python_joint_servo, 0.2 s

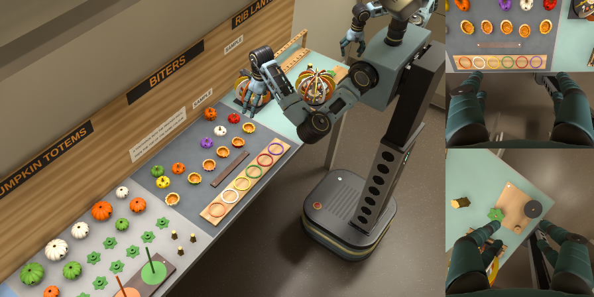R joints 94 89 -105 139 82 -82 -164, 320 -292 157, 1 1 -100, -82 -57 -1, 60, tips 19 -38 131, 19 39 131, -19 38 131, -19 -38 131. L joints -63 83 90 112 98 -116 107, 337 457 340, 0 0 -100, 0 -100 0, 112, tips 19 66 131, 19 -66 131, -19 -66 131, -19 66 131. Torso joints 738. Base. Camera -385 1499 1514, 44 -50 -75, -76 -64 -2
right.servo_j([1.638, 1.548, -1.833, 2.423, 1.423, -1.427, -2.867])
right.gripper.move(0.060)
right.move_thumb(0.019, -0.038, 0.131)
right.move_index(0.019, 0.039, 0.131)
right.move_middle(-0.019, 0.038, 0.131)
right.move_ring(-0.019, -0.038, 0.131)
left.servo_j([-1.097, 1.457, 1.566, 1.953, 1.708, -2.017, 1.871])
left.gripper.move(0.112)
left.move_thumb(0.019, 0.066, 0.131)
left.move_index(0.019, -0.066, 0.131)
left.move_middle(-0.019, -0.066, 0.131)
left.move_ring(-0.019, 0.066, 0.131)
torso.move(0.738)
base.move(0.000, 0.000, 0.000)

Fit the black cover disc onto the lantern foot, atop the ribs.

right.servo_j([1.505, 1.642, -1.933, 2.407, 1.248, -1.284, -2.877])
right.move_thumb(0.019, -0.038, 0.132)
right.move_index(0.019, 0.038, 0.131)
right.move_middle(-0.019, 0.037, 0.131)
right.move_ring(-0.019, -0.037, 0.131)
left.servo_j([-1.099, 1.460, 1.565, 1.951, 1.706, -2.016, 1.871])
